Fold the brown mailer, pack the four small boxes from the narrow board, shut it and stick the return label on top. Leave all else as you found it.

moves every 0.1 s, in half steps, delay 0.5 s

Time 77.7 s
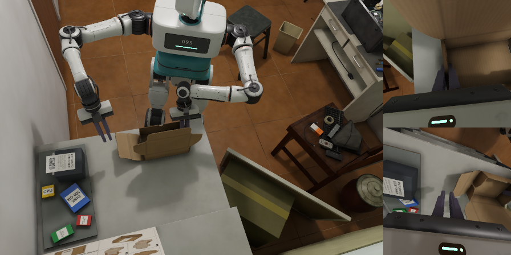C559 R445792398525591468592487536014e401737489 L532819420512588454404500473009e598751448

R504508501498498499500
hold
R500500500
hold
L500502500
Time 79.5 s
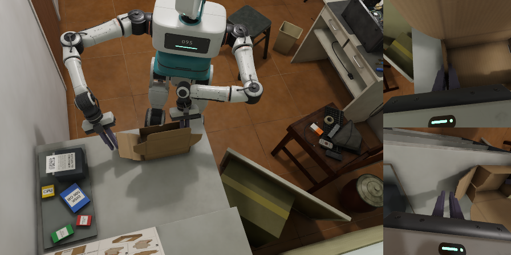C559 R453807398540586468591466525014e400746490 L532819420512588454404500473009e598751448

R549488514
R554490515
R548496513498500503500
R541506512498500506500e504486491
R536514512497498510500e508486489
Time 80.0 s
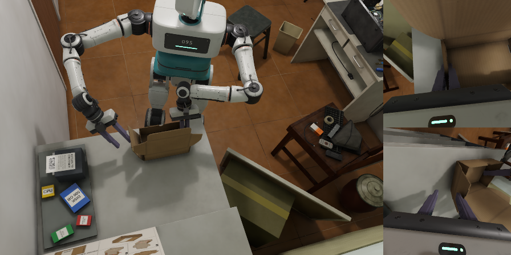C559 R464802401559576474580445522055e400749490 L532819420512588454404500473009e598751448

R535520510498498513500
R537522510494500518500
R537522510492500524500
R526520509490500530497
R509516504488500536495
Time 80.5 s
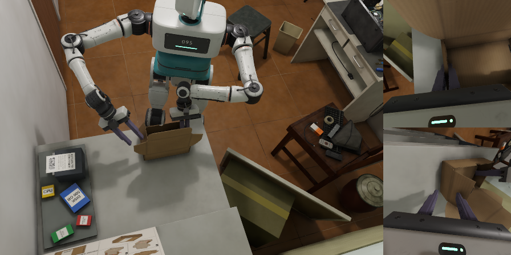C559 R476800405559576474581445521055e401747489 L532819420512588454404500473009e598752448

R499514502486500537500
R497514500485502534500
R498518499489502529500
R497520498490500525492
R496522499491500516500
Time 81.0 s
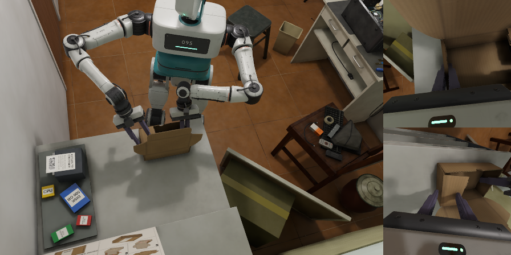C559 R485805407543585469590464524055e405743483 L532819420513588454404500473009e598752448

R496526499494500508493
R494524498
R494520498500498503491
R490512497
R493508500501500498490
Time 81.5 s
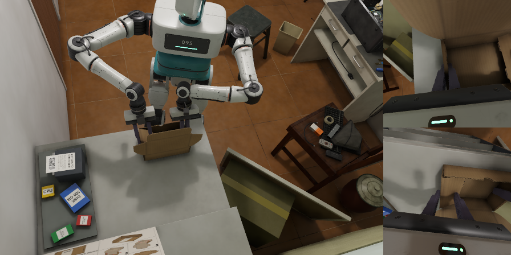C559 R485809407516589457597495526043e411738476 L532819420513588454404500473009e598752448

R490506497501502498490
R491506499500500500490
R488506496500500503490
R485506497500500503491 L498502499
R487508498500500503491
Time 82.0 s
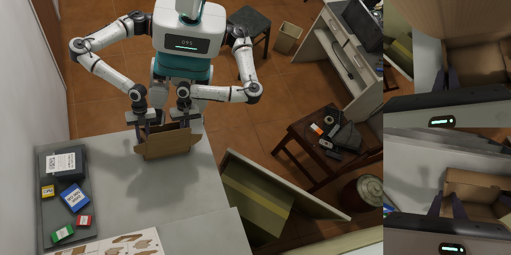C559 R483813407512588455596500527027e412740476 L532819420513588454404500473009e598752448

R490508497501500506492
R492508497500500507493
R492510497500500507493
R492510497501500506493
R494510498
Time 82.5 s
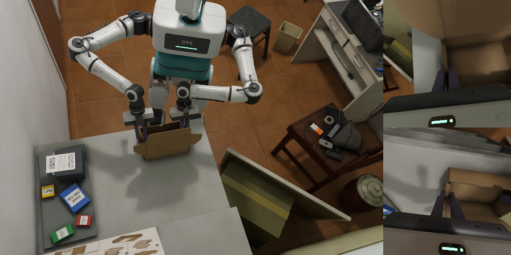C559 R482813406515588455596497526017e410740478 L531819420512588454404500473009e598752448

hold
hold
hold
hold
R494510498499500504510
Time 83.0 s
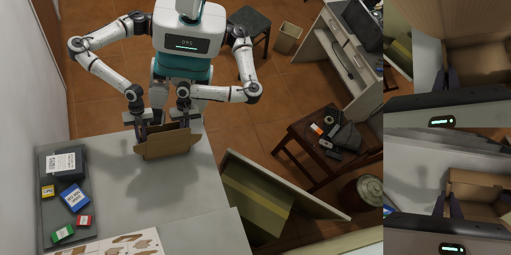C559 R481812406514588455596498526014e410740478 L531819420512588454404500473009e598752448

hold
hold
hold
R500502497
R500504500
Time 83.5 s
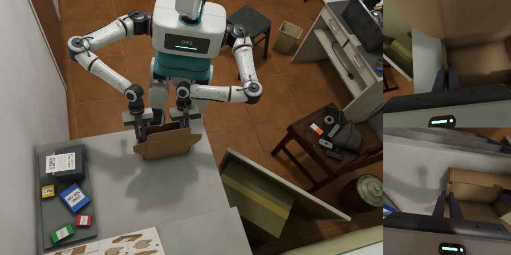C559 R481812406514588455597498526012e410740478 L531819420512588454404500473009e598752448

R500506500
hold
R500500500500500500477
R497496500
R496492499
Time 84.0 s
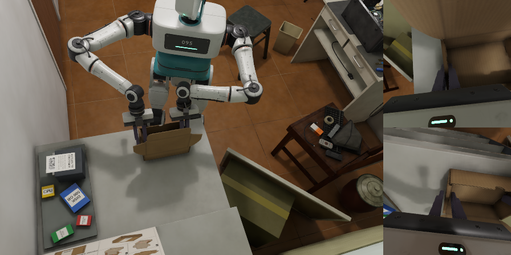C559 R481814406513588455596499526023e410741477 L531819420512588454404500473009e598752448

R495492496
R494492495
R500490497
R500490497500500500500 L504504501501500498500
hold
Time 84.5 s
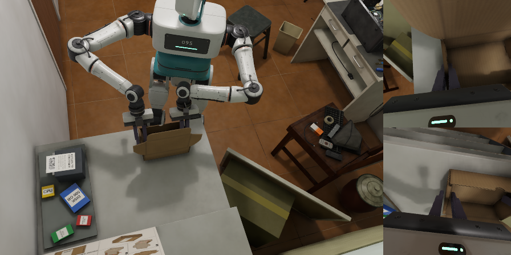C559 R481814406513588455596499526021e410741477 L531819420512588454404499474009e598752448

L504504501
R498494499
hold
R500502497500500497506
R500518497e496504502
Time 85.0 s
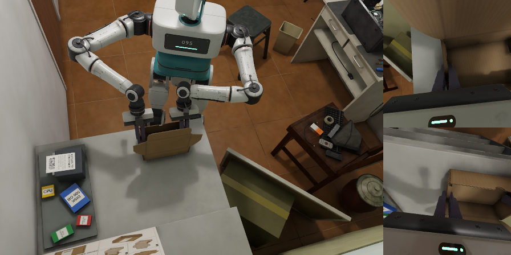C559 R480813406511589455597501526008e411740477 L531819420511588454404499473009e598752448

R498526499e501506498
R496526499
R496530499
R496534499
R496538499
R496542499
R496542499501502498506
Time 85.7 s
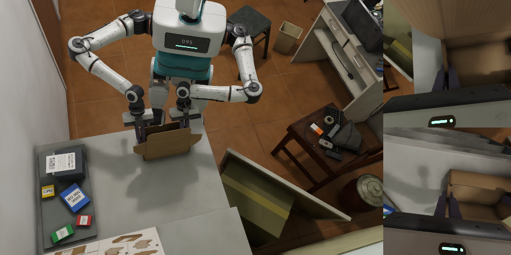C559 R481814406513588455596500527008e411740477 L532819420513588454404500473009e598751448

R494538501504502501506
R494536501
R494532501
R493532502
R493532502
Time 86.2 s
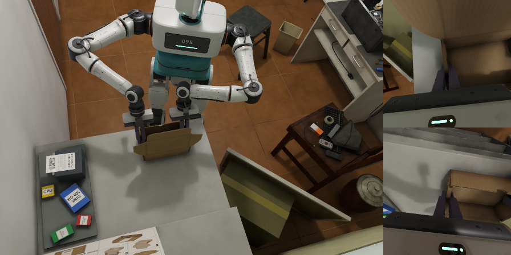C559 R481815406513587453596500527009e410741477 L532819420513588454404500473009e598751448

R493532502
R493532502
R493524502
R493510502
R493504502
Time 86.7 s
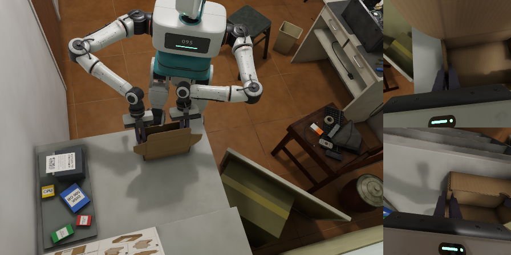C559 R481818406513587453596500527010e410742477 L532819420513588454404500473009e598751448

L500502500
hold
hold
R497500500503502502513
R499496502
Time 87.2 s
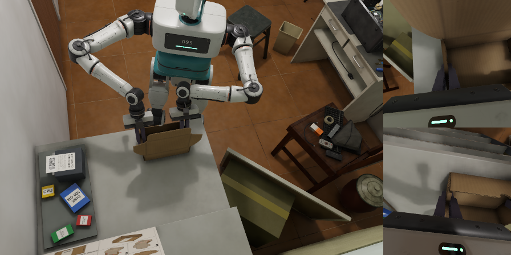C559 R481819406513588454596500527009e411743477 L531819420512588454404500473009e598751448

R500494500
R500492500
R498468499503500500500
R500440500
R500426500e498464506
R498430499e497464508
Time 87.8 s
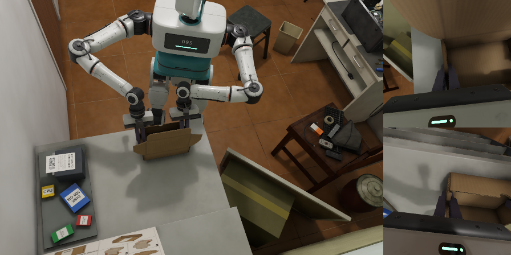C559 R481818406512588455597500526009e411742477 L531819420512588455403499474009e598751448

R488458496
R482488494
R486508495
R496516499
R500520500
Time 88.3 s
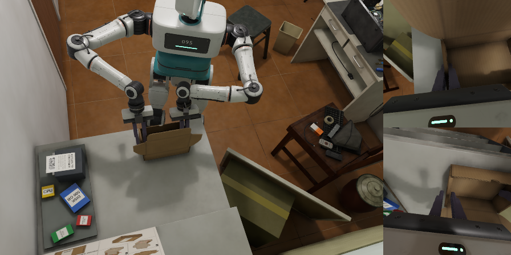C559 R480805406512589455597500526022e410737478 L532819420512588454404500474009e598751448

R500522500
R498524499
R498532499
R497534500
R496526499
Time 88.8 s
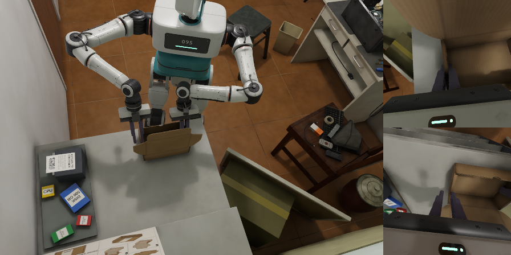C559 R477803405512589456597500526022e409735479 L532819420512588454404500473009e598751448

R496492499
R497456500
R501450498
R500478500
hold
